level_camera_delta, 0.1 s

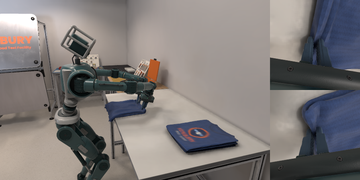R 64 554 1340, -33 94 3, -91 -30 -28, 7. L 27 555 1485, -25 95 -19, -92 -29 -25, 9. Base. Camera 581, 0 28 96, 100 1 0

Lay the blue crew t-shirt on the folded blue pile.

R500501500500500500497 L500500500500500500497
